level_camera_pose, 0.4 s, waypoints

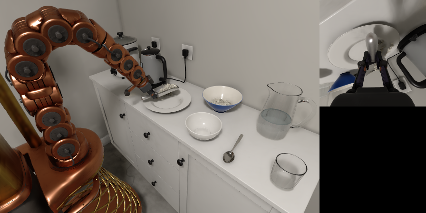R -69 498 834, 33 83 45, -39 -31 87, 17. Camera 570, -4 57 82, 100 7 0
R483624458533583545461469587017

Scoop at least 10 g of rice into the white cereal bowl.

R489617444533583545460469586000
